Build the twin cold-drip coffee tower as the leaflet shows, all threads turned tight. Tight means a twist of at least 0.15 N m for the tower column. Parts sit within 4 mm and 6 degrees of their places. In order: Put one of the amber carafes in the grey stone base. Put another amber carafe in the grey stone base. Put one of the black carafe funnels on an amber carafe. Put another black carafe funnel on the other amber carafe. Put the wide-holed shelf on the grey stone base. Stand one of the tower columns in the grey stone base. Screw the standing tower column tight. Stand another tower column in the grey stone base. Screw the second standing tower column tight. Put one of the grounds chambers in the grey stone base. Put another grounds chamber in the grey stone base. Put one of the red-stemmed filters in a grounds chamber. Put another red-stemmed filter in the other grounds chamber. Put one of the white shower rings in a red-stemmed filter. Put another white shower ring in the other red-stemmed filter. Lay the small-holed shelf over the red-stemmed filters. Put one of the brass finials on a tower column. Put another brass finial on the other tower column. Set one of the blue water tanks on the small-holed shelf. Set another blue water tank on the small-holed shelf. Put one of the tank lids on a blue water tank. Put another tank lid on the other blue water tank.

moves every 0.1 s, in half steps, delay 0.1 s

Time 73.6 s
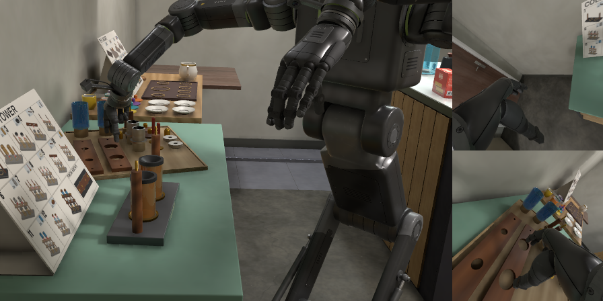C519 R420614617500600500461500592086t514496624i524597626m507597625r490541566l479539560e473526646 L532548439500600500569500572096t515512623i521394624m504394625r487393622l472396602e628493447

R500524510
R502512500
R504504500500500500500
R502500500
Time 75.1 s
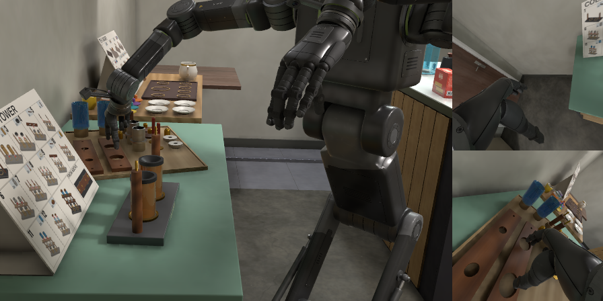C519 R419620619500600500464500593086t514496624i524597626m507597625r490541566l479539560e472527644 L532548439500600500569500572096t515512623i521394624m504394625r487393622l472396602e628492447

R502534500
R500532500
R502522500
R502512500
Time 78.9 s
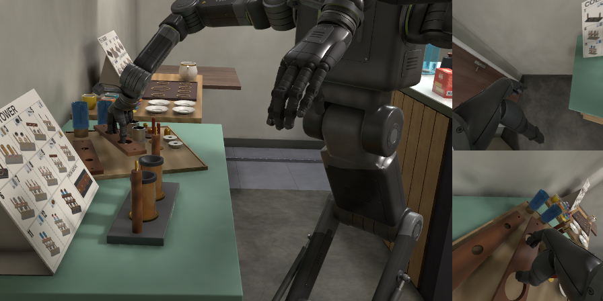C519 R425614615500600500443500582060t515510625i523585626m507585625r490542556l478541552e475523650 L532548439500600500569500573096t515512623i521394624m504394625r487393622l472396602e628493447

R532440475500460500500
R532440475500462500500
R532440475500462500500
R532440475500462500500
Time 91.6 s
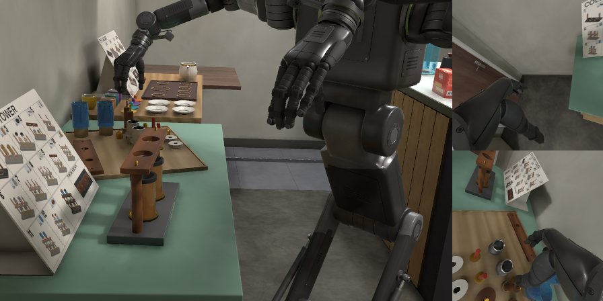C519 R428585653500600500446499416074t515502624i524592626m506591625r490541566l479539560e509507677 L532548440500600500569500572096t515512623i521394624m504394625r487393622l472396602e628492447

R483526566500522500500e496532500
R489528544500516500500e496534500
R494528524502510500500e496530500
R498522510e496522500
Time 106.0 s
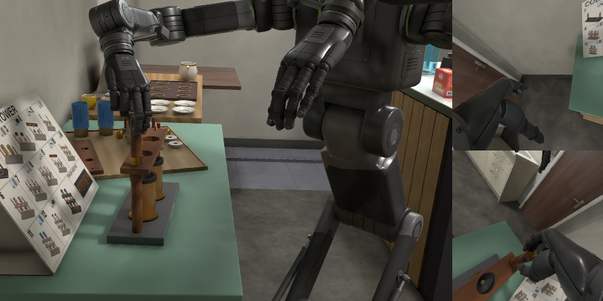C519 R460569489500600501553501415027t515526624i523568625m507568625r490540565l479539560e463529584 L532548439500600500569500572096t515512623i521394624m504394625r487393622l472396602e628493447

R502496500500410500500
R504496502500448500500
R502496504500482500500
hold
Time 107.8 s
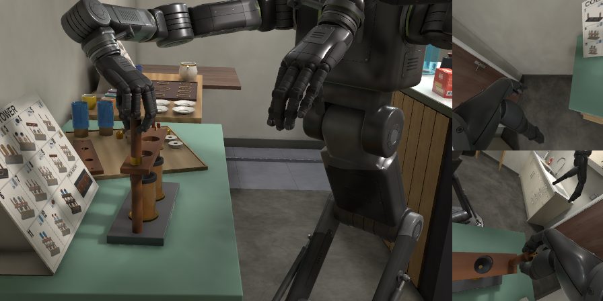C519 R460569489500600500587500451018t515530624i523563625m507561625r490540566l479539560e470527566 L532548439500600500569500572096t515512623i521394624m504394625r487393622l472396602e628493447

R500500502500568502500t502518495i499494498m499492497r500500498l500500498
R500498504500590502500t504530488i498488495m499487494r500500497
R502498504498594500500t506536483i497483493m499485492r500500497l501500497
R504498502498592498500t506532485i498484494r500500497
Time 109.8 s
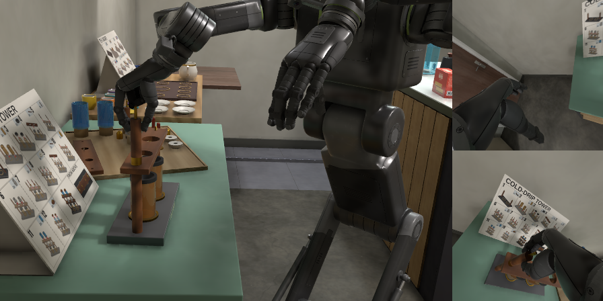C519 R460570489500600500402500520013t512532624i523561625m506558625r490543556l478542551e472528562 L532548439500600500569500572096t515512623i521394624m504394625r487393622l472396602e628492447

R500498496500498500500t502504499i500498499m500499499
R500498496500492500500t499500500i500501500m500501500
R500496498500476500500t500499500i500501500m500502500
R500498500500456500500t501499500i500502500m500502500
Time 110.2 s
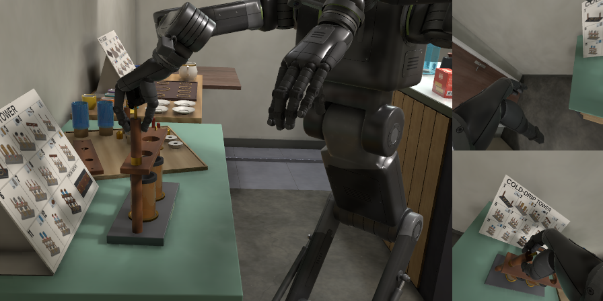C519 R460570489499600500402500518015t511531624i523562625m506559625r490543556l478542551e472528562 L532548439500600500569500572096t515512623i521394624m504394625r487393622l472396602e628492447

R500498502500430498500t501498500i500503500m500502500e469490561
R502498504502408498500t502496500i500505500m500506500r500499502l500499501
R502496506500398500500t503496500m500507500r500499504l501498503
R500496504500398500500t503498500m501505500l501498505
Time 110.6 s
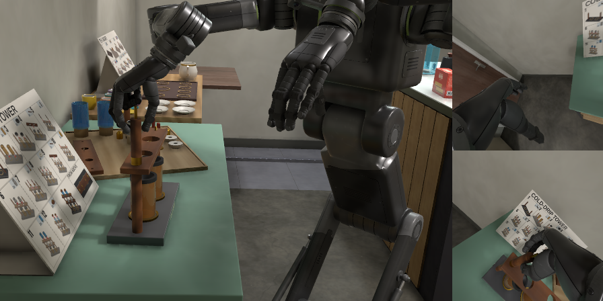C519 R460570488500600500405500469022t512527624i523565625m506564625r490542556l478541551e466526574 L532548439500600500569500573096t515512623i521394624m504394625r487393622l472396602e628492447

R500498504500400500500m501501500r500499506l500500504e481492572
R500498502498400500500l500500502
R498496502498404498500r500499505l500500502
R498496502498412498500r500500502e496494518
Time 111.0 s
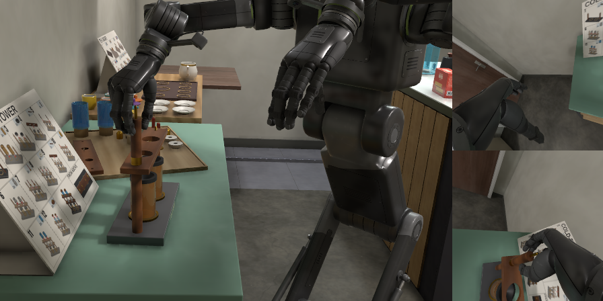C519 R460570489500600501451500413028t515525624i523568625m507568625r490541563l478540556e462525589 L532548439500600500569500572096t515512623i521394624m504394625r487393622l472396602e628492447

R498498502498414500500r500500502l500500502
R500498502500416500500
R502498500500414500500
R500498500500408500500l501500501
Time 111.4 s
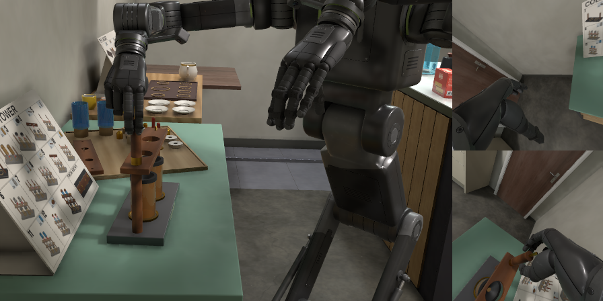C519 R460570489500600501514501401027t515525624i523568625m507568625r490540566l478540558e462525589 L532548439500600500569500572096t515512623i521394624m504394625r487393622l472396602e628492447

R500498502500404500500
R502498502500400498500
R504496502500412500500l500499501
R504496500498448500500
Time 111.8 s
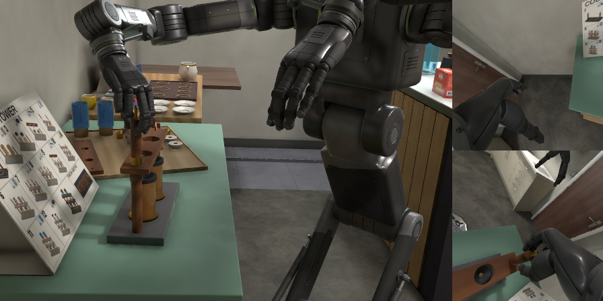C519 R460570489500600500575500434027t515525624i523568625m507568625r490540566l479540559e466527574 L532548439500600500569500572096t515512623i521394624m504394625r487393622l472396602e628492447

R502496502500482500500
hold
hold
hold
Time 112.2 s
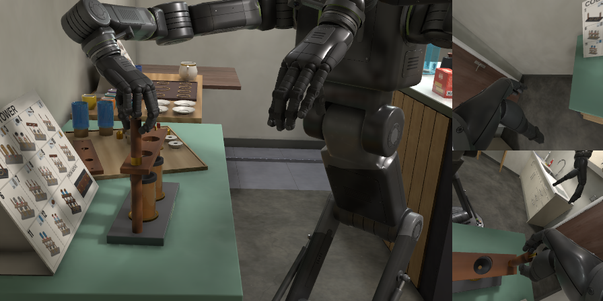C519 R460569489501600500588499453027t515525624i523568625m507568625r490540566l478539560e470525566 L532548439500600500569500572096t515512623i521394624m504394625r487393622l472396602e628492447

R500500502
Rt500504500i500496500m500496500
hold
R502498504500502502500t500504500i500496500m500495500
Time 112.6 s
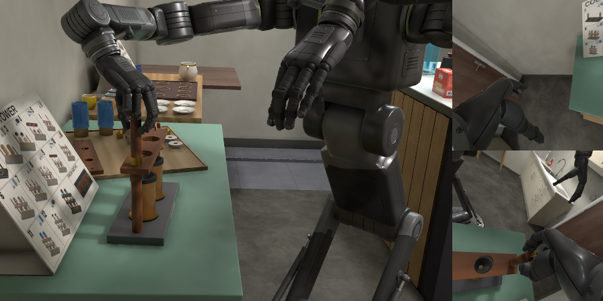C519 R460570489501600500588499453026t515526624i523567625m507567625r490540566l478539560e470525566 L532548439500600500569500572096t515512623i521394624m504394625r487393622l472396602e628492447

Rt500504500i500496500m500495500
R500498502500504500500t500499500i500501500m499500500
R500498502500520500500t501509498i500497499m499497499r500500499l501500499
R502498502500540500500t503521493i499491497m499491496r500500497l501500497e479502546
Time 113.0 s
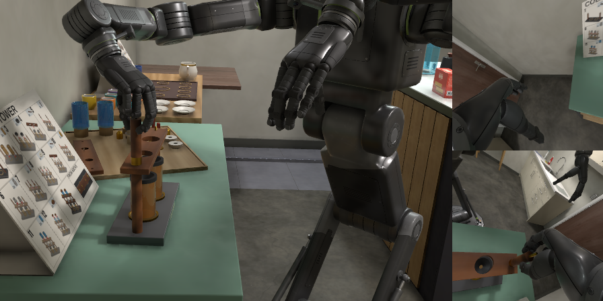C519 R460570489500600500587500451018t515529624i523563625m506562625r490540566l478539560e469526566 L532548439500600500569500572096t515512623i521394624m504394625r487393622l472396602e628492447

R500498504500568500500t503523492i499490497m500490496
R502498504498590500500t503522492i498490497m500491496r500500497l501500497
R504496504498594500500t504525490i498488496m500490495r500500497l501501497
R504496502498588500500t505528488i497486495m500489494
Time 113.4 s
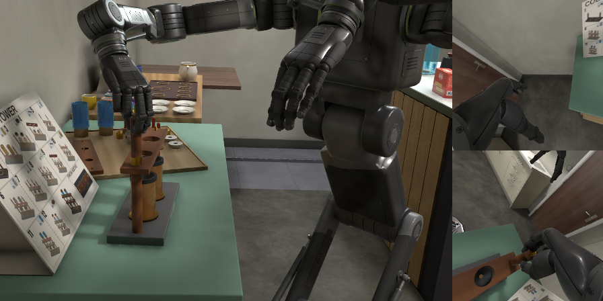C519 R460570489500600501555501417014t514532624i524562625m506560624r490540563l479539557e464527581 L532548439500600500569500572096t515512623i521394624m504394625r487393622l472396602e628492447

R504496500498584500500t506530486i497484494m500486493r500500497l500500498
R504498500500582500500l500500498
R504498500500582500500t506529487i498485494m499487493r500501497l500500498
R504496500500584500500t506527488i498486495l500501498
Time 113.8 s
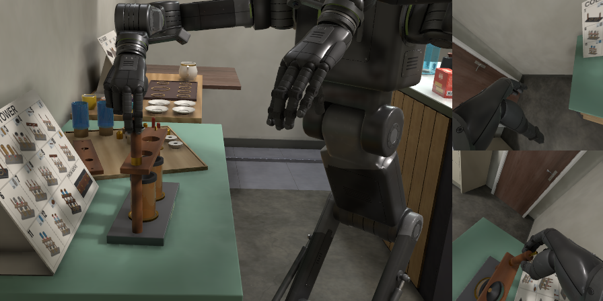C519 R460570489500600500495500400013t514533623i523562625m507561624r490540560l479539554e461525591 L532548439500600500569500572096t515512623i521394624m504394625r487393622l472396602e628492447

R502496500500588500500t506525489i498487495m499489494r500501498
R502498498502594502500t506523491i498488496m500489495r499501498l500501499
R502496498502600502500t506522491m500490495l500501499
R502496498500602502500i498489496r500501499
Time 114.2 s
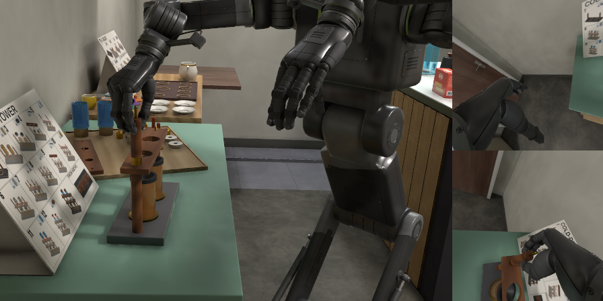C519 R460570489501600500435500424013t514533623i524562625m506560624r490541557l479541552e462524587 L532548439500600500569500572096t515512623i521394624m504394625r487393622l472396602e628492447

R500496498500604502500r500502499e528502413
R500496498502604500500
R500496498502600500500t506524491i497488496l500501500
R500496500502568502500t507525490
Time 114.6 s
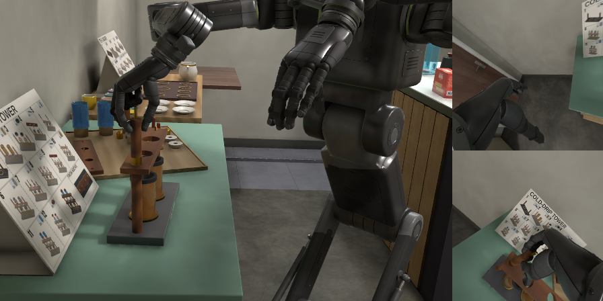C519 R460570489501600499401501490013t514533623i524561625m506560624r490543556l478541551e468525570 L532548439500600500569500572096t515512623i521394624m504394625r487393622l472396602e628492447

R500496500502530502500
hold
hold
R498496500500498500500t506521492i498489496m500491496
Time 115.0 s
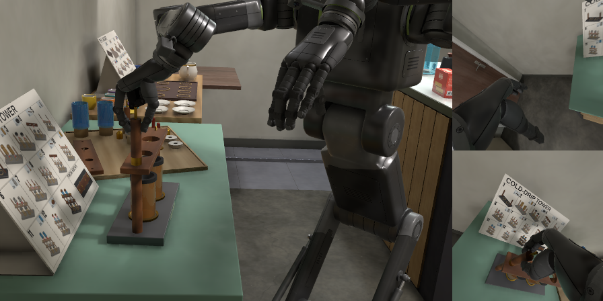C519 R460570489500600500402500520013t514533623i524562625m506560624r490543556l478542551e472526562 L532548439500600500569500572096t515512623i521394624m504394625r487393622l472396602e628492447

R498496500500492500500t502509497i499495498m500496498
R498496500500478500500t500499500i500501500m500501500
R498496500500458500500e481490532
R500496500500432500500t500499500i500502500m500502500
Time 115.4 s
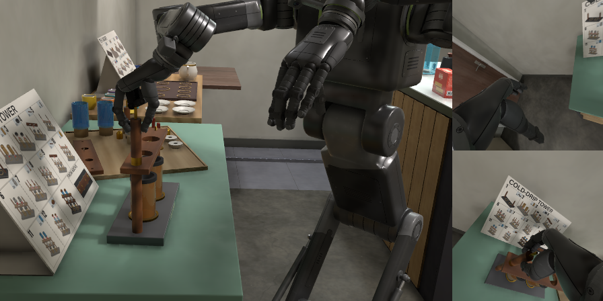C519 R460570489500600500401500513015t513531623i524562625m506561624r490543556l478542551e471526564 L532548439500600500569500572096t515512623i521394624m504394625r487393622l472396602e628492447

R500498502502410500500t501499500i500503500m500502500
R500496504500398500500t500498500i500504500m500503500e468492587
R500498506500398500500t500498500i500502500m500503500
R500498506500398500500m500501500
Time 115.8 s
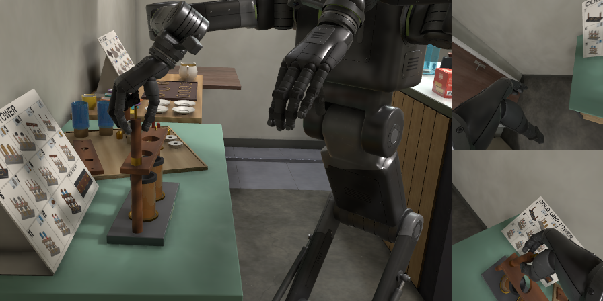C519 R460570488500600501411500454021t514529624i524565625m506564624r490543556l478542551e464524578 L532548439500600500569500573096t515512623i521394624m504394625r487393622l472396602e628492447

R500498504500398498500t501498500i500501500m500501500r500499502l500499501
R498496502498406498500m500501501r500498506l501498505e491488542
R498498500498416498500t501499501m500502501r500499504l500499503
R498496500498418500500i500501501r500497504l501498505
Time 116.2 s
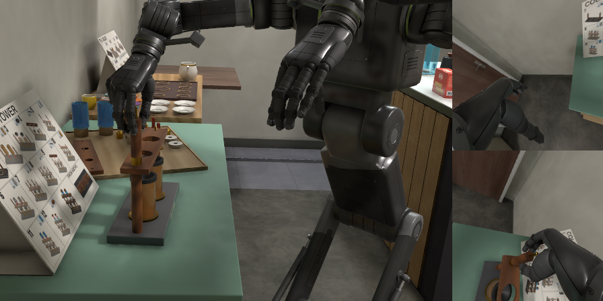C519 R460570489500600501465501406025t514527624i524567625m506566625r490542558l478541553e461523590 L532548439500600500569500573096t515512623i521394624m504394625r487393622l472396602e628493447

R500498502498418500500r500498504l500500503
R500498502500418500500
R502498502500414500500l500500502
R502498500500410498500r500500502l501499502
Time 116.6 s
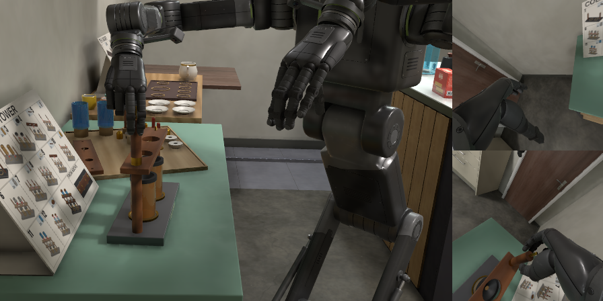C519 R460570489499600501525501403026t514526624i524568626m506567625r490540564l478540557e462525588 L532548439500600500569500573096t515512623i521394624m504394625r487393622l472396602e628493447

R502498500500404500500
R502498502500402500500
R504496502500432500500r500501501
R504496502500470500500
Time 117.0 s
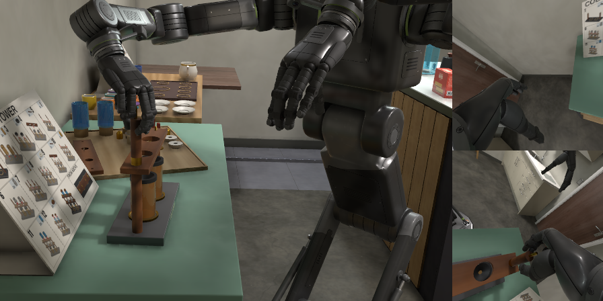C519 R460570489500600500581500442026t514526625i524568626m506567625r490539566l479539559e467526571 L532548439500600500569500572096t515512623i521394624m504394625r487393622l472396602e628493447

hold
hold
hold
hold
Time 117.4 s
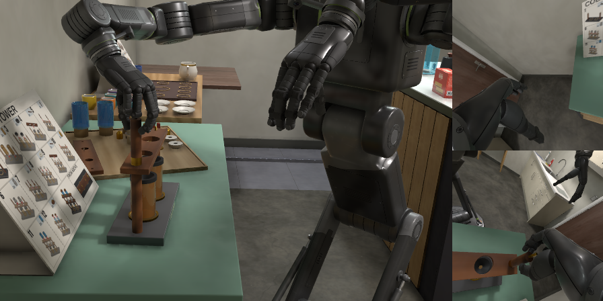C519 R460569489501600500588499453026t514526625i524568626m506567625r490540566l479539559e469525566 L532548439500600500569500572096t515512623i521394624m504394625r487393622l472396602e628493447

Rt501505500i500494500m501496500
Rt501506500m501495500
Ri500493500m500495500e500490498
R500498504500502500500t500503499i500497499m500499499
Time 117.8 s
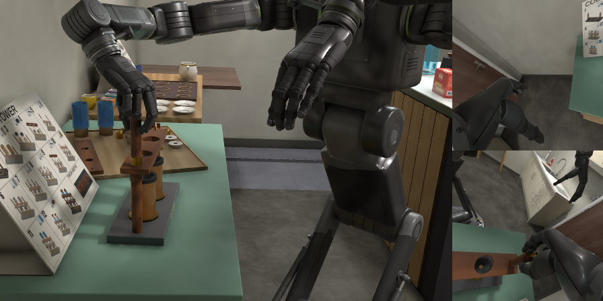C519 R460570489500600500588500453020t515529625i524563626m507564625r490540566l479539559e469525566 L532548439500600500569500573096t515512623i521394624m504394625r487393622l472396602e628493447

Rt501514495i499493497m499495497r500500498l500500499
R502498502500504500500t502524491i498489495m499491495r500500497l500500497
R502498502500520500500t504529487i497485494m499487494r500500497
R502496502498540500500t505533485i497483493m500486494r500500497l501501497
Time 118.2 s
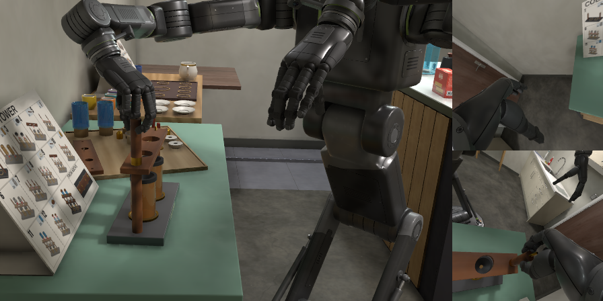C519 R460570489500600500587500451014t515532624i524561625m506562624r490540565l479539558e469524567 L532548439500600500569500572096t515512623i521394624m504394625r487393622l472396602e628492447

R502496502498568502500t505534484i497482493r500500497
R502496502500590502500i497481493m500485494r500500497l501501498
R502496502500594500500t504528488i497485494m499488495r500500497l500500498
R502498502498588498500t504523491i497487495m499490496l500500498e485484560
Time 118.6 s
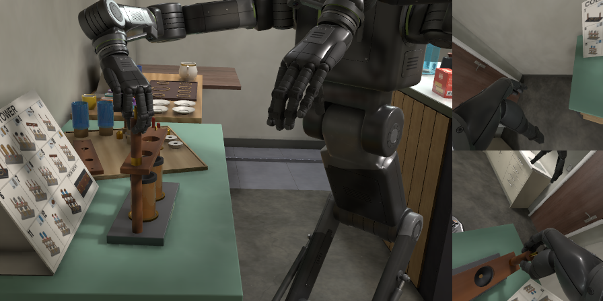C519 R460570489499600500556501417013t514533624i524561625m507561624r490540561l479540555e464526581 L532548439500600500569500572096t515512623i521394624m504394625r487393622l472396602e628492447

R502498500498584498500i497488496m499491496r500501497l500500498
R502498500500584500500t504522492l500501498
R502498500500584500500t504520493i498489496m500493497e498494504
R502498500500586500500t504518493i498489496r499501499l500501499
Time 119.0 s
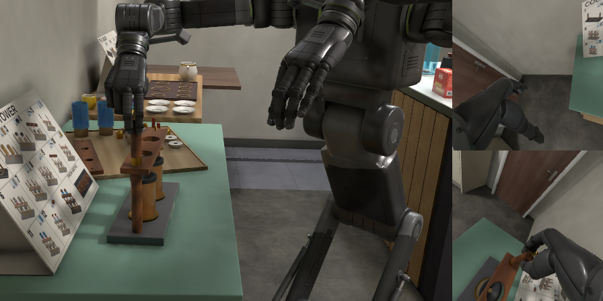C519 R460570489500600500495500400013t514533624i524561625m506561624r490541558l479541552e461522591 L532548439500600500569500573096t515512623i521394624m504394625r487393622l472396602e628492447

R500498500500588500500t504518494i498490497m500494498l500501499
R500498500500594500500i498490496
R500498500500600500500t504522492i498488496m500492497r500501499
R500498500502604500500e521496422
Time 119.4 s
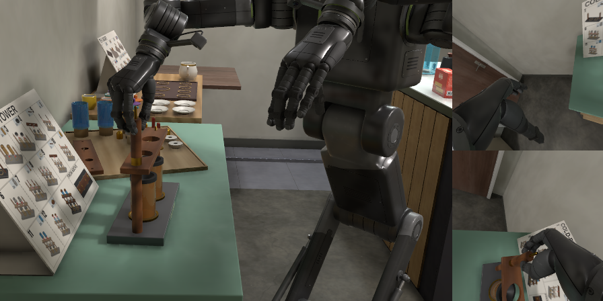C519 R460570489500600500436500424014t514532624i524561625m506561624r490542557l478542551e462523587 L532548439500600500569500573096t515512623i521394624m504394625r487393622l472396602e628492447

R500498502502604500500r500501499
R500498502502604500500i498489496
R500498502502600500500
R500496502502570500500e531500439
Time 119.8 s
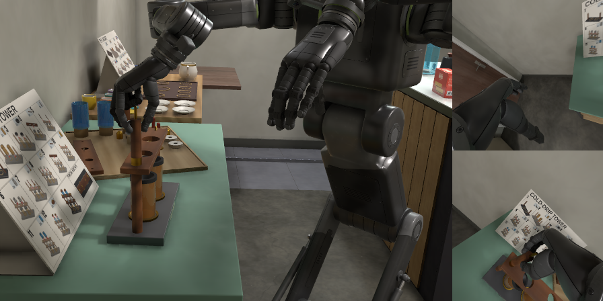C519 R460570489500600499401500489013t514532624i524560625m506560624r490543556l478542551e467523570 L532548439500600500569500572096t515512623i521394624m504394625r487393622l472396602e628492447

hold
R500496504502506500500t506521493i498490496m500493497
hold
Rt505517494i498492497m500494497
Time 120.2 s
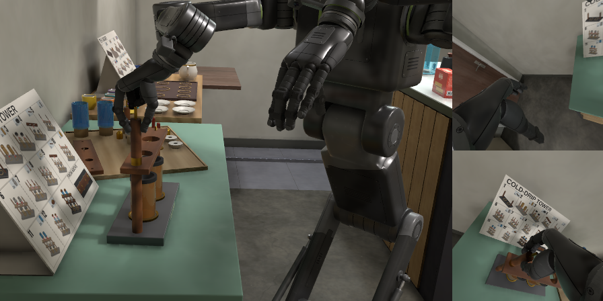C519 R460570489499600500402500520013t514532624i524560625m506561624r490543556l478542551e471524562 L532548439500600500569500572096t515512623i521394624m504394625r487393622l472396602e628492447

Rt501507498i499496499m500498499
R500498502500496500500t499500500i500500501m500501500
R500498502500482500500t499499500i500501500m500501500
R500498502500462500500t500499500i500501500m500502500
